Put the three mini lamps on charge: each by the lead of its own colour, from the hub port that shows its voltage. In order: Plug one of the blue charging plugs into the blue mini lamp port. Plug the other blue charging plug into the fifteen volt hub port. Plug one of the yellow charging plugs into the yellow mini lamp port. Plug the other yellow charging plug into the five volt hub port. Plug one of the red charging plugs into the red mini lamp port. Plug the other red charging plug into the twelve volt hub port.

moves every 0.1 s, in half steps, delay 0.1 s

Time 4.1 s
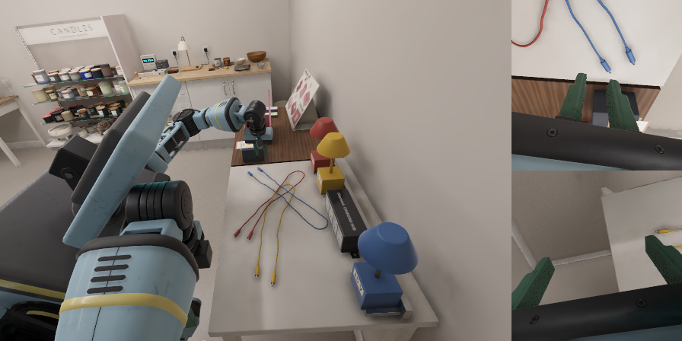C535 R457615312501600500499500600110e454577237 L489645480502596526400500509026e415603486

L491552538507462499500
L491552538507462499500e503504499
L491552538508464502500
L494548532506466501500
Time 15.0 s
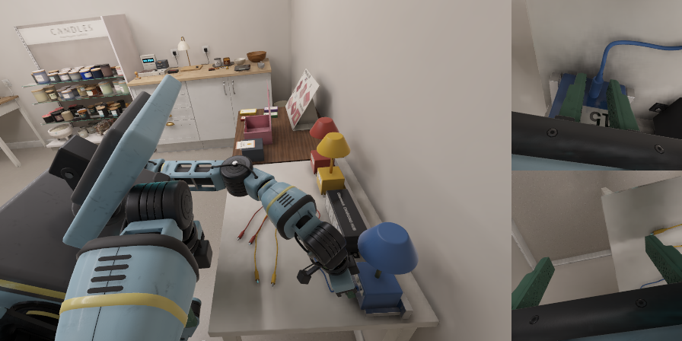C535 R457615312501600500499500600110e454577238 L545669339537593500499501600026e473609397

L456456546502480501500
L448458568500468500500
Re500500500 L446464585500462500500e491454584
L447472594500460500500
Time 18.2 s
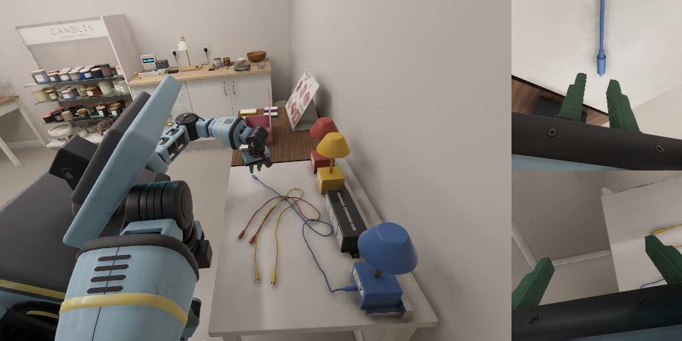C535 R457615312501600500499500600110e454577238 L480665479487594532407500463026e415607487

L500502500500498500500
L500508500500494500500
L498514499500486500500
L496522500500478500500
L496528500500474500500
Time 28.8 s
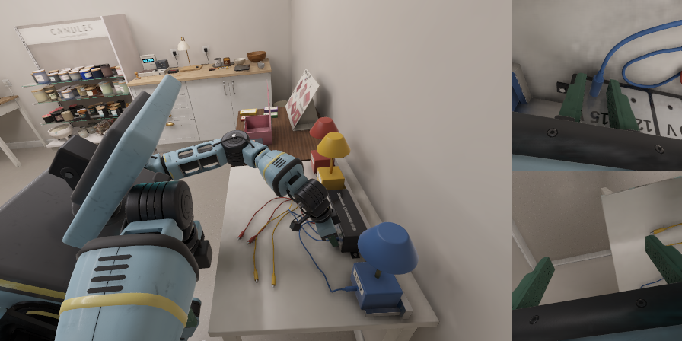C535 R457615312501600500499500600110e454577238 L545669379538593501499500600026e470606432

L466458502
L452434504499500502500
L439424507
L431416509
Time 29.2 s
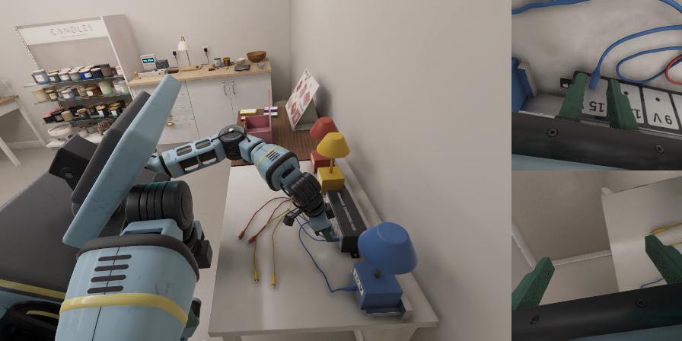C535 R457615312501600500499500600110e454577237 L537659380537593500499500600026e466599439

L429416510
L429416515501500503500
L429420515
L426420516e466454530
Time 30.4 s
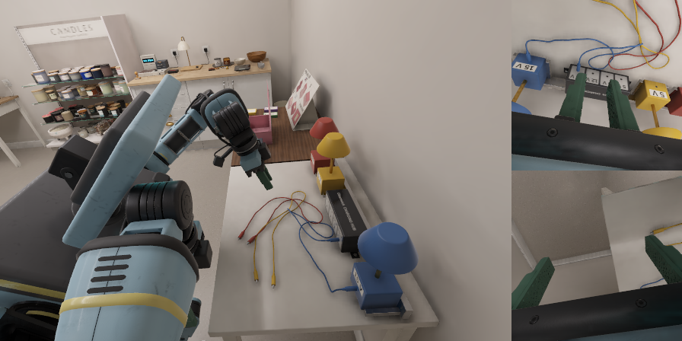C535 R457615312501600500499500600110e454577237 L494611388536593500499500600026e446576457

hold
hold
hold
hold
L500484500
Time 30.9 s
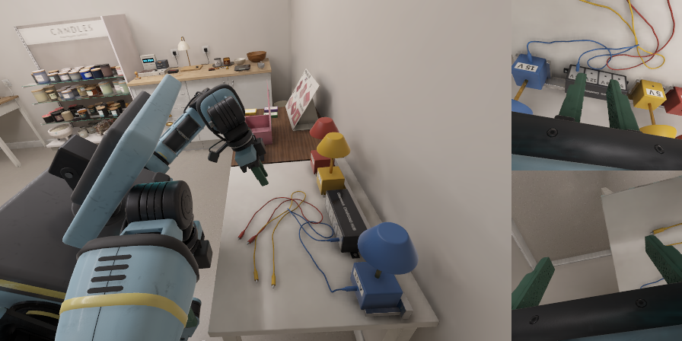C535 R457615312501600500499500600110e454577237 L493610388535594500498500600026e446576457

L500468500
L501462498e494480490
L500470500
L500484500
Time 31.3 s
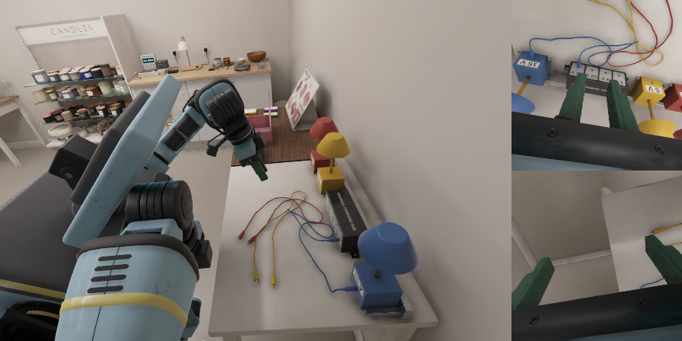C535 R457615312501600500499500600110e454577238 L493603388535594501498500600026e445573456

hold
L500500500
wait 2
B500501500
B500503500
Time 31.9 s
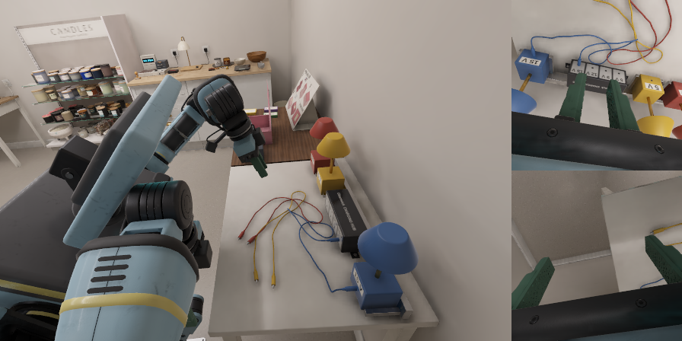C535 R457615312501600500499500600110e454577238 L493602388535594500498500600026e445573456

B500506500
B500509500
B500512500
B500514500
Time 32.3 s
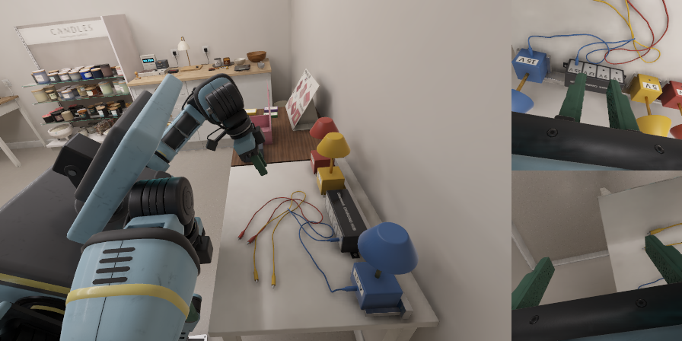C535 R457615316501600500499500600110e454577241 L493602392535594501498500600026e445573459

B500516500
B500518500
B500521500
B500523500
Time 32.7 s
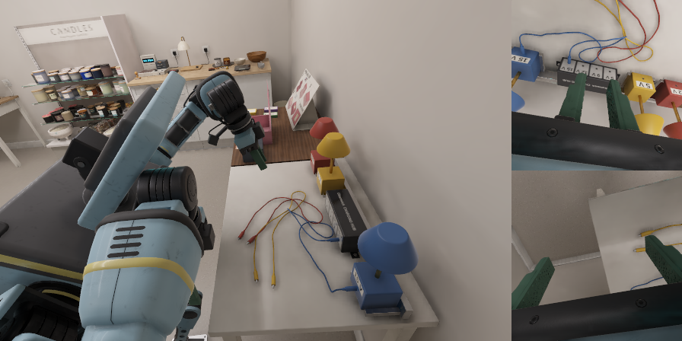C535 R457615323501600500499500600110e454577249 L493602399535594501498500600026e445573467

B501525500
B501527500
B500529500
B500531500
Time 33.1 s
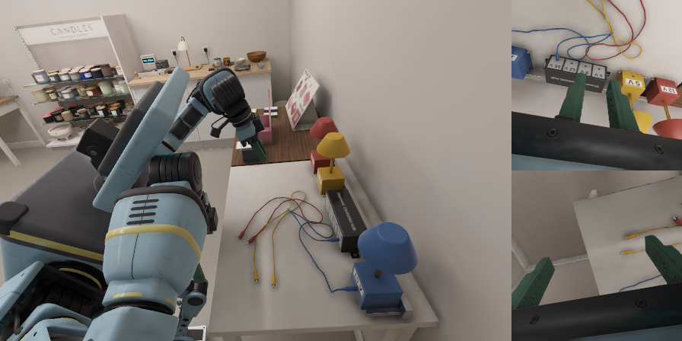C535 R457615335500600500499500600110e454577260 L493602411535594501498500600026e445573479

B500533500
B500534500
B500535500
B500536500
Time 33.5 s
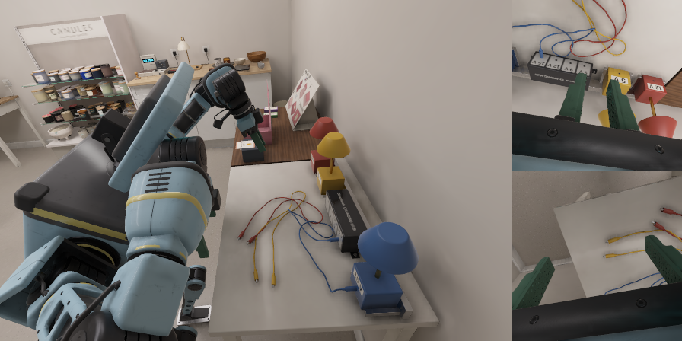C535 R456615349501600500499500600110e453577275 L493602426535594500498500600026e445573493

B500537500
B501538500
B501539500
B500540500
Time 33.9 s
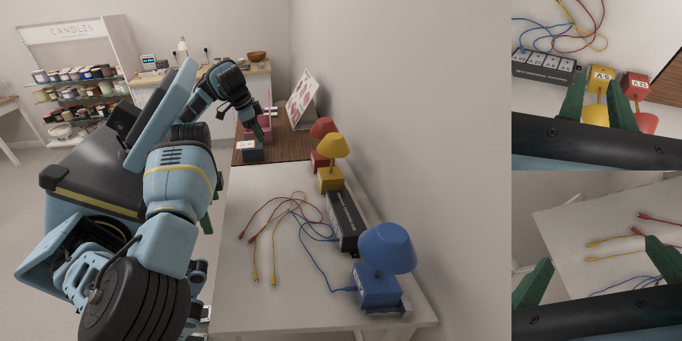C535 R456615366501600500499500600110e454577291 L493602442535594500498500600026e445573510

B500541500
B500540500
B500540500
B500541500
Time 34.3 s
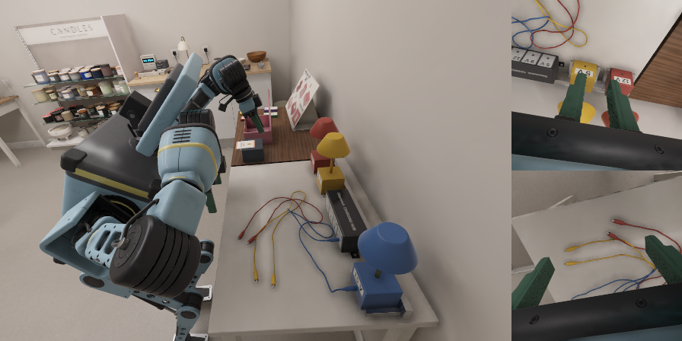C535 R456615383501600500499500600110e453577309 L493602460535594500498500600026e444573527

B501541500
B501540500
B500539500
B500539500
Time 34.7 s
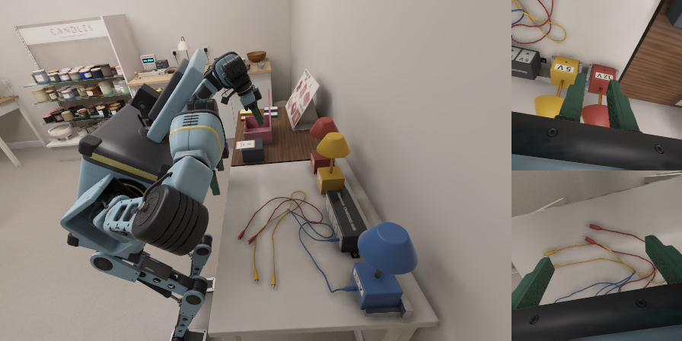C535 R456615401500600500499500600110e453577326 L493602477535594500498500600026e444573545

B500538500
B500536501
B500535501
B500535500
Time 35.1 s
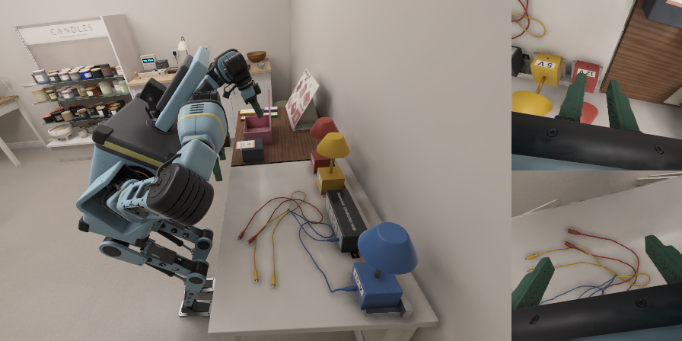C535 R456615417501600500499500600110e453577342 L492602493535594500498500600026e444573561

B500533499
B501531500
B501529500
B500528500
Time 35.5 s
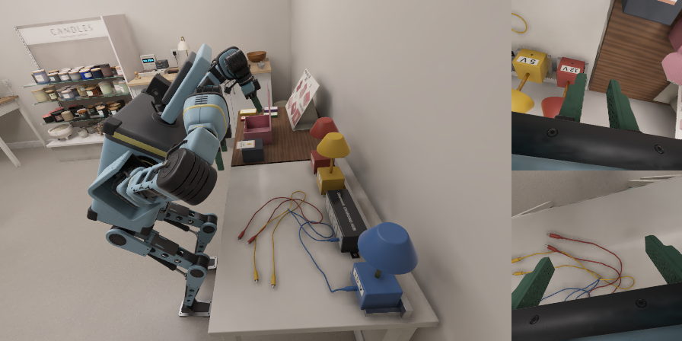C535 R456615430501600500499500600110e453577356 L492602507535594500498500600026e444573574

B500526500
B500524500
B500522500
B500519500
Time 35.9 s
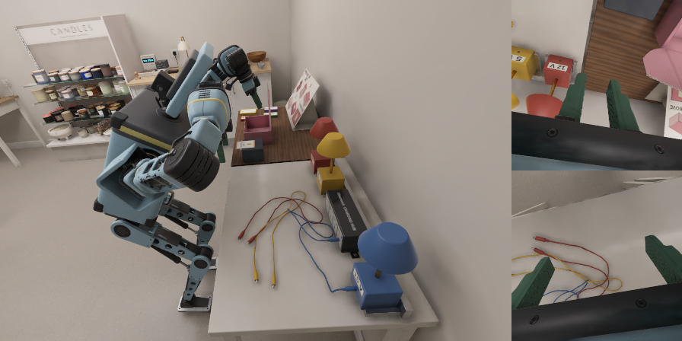C535 R456615442501600500499500600110e453577366 L492602518535594500498500600026e444573585

B500517500
B500514500
B500512500
B500510500
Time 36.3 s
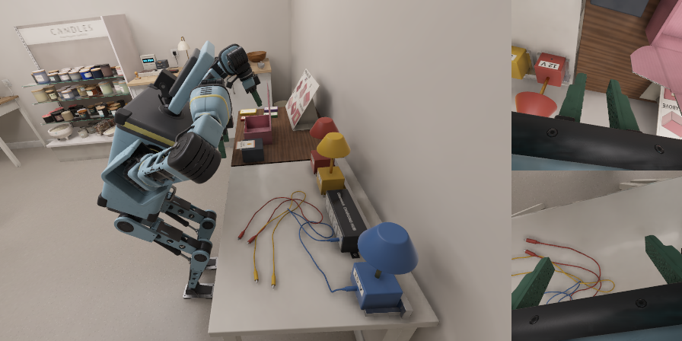C535 R456615447501600500499500600110e453577373 L492602524535594500498500600026e444573591

B500507500
B500504500
hold
hold
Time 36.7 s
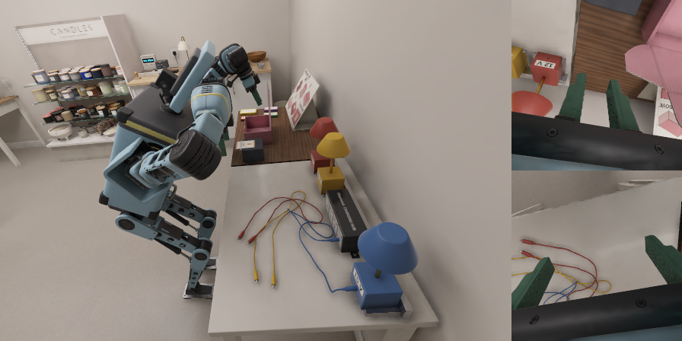C535 R456615449501600500499500600110e453577375 L492602526535594500498500600026e444573593

hold
hold
hold
R507508481501508498460
R515516459500516496460
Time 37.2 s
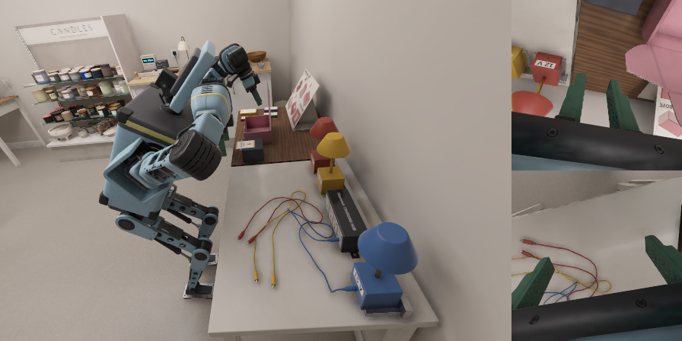C535 R456615449501600500500500600110e452578373 L492602526535594500498500600026e444573593

R525526434499526493460
R530534417497532492460e458536429
R533538407497536492460e448538427
R533538407497536492465e445540430
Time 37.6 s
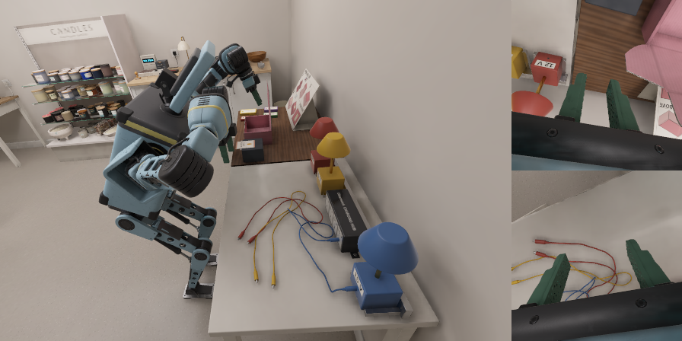C535 R461621434505600499520500598054e444585360 L492602526535594500498500600026e444573593

R532538409497536492500e445540439
R533538407495536491500
R534538410494536490500
R534540410493536492500
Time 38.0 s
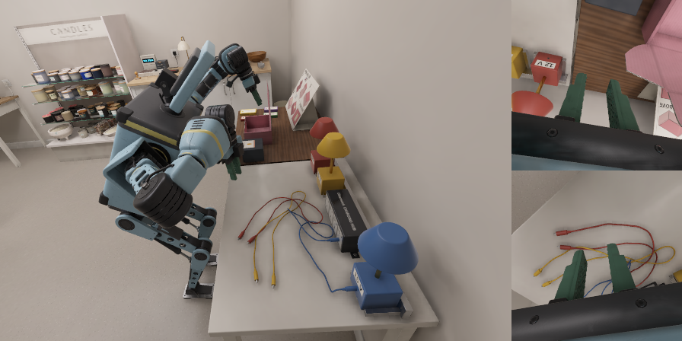C535 R468629414511599495546500589026e432594348 L492602526535593500498500600026e444573593

R532538409494536493500
R532540409494536493500
R532540409493536492500
R531540411493534492500
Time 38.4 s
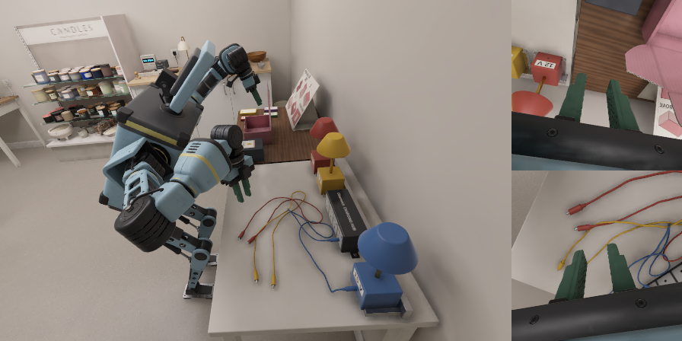C535 R475638395513598488568500574026e423602342 L492602526535594500498500600026e444573593

R531540411492534494500
R533542412492536494500e474514490
R533544412492536494500
R533544412490536493500
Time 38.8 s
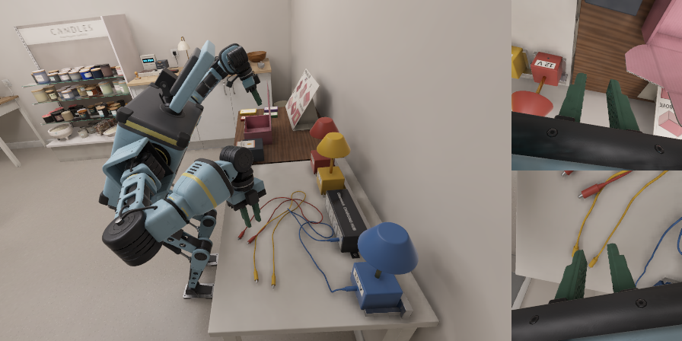C535 R482647376513597479585500553026e417606339 L492602526535594500498500600026e444573593

R532546413489536495500
R530548417491534496500
R527546424493532497500
R525544434492530498500
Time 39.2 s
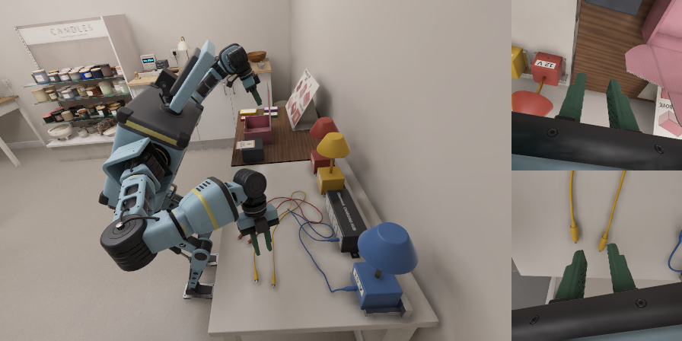C535 R488657358509595470596500529026e416609339 L492602526535594500498500600026e444573593

R520534454492522498500
R514526471495514497500
R509512486
hold
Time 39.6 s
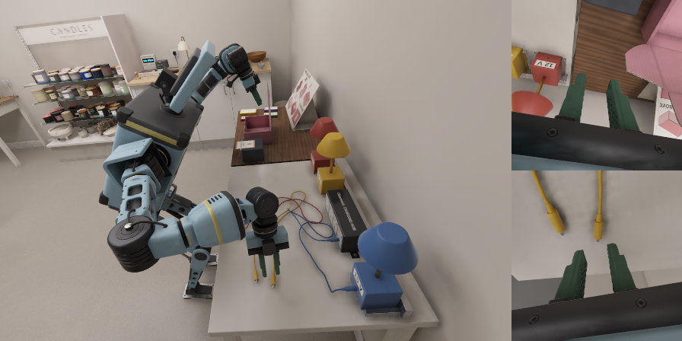C535 R492664348505594465599500515026e418610339 L492602526535594500498500600026e444573593

R500500500
R499500502500500500500
R499502502500502500500
R503506504500508500500
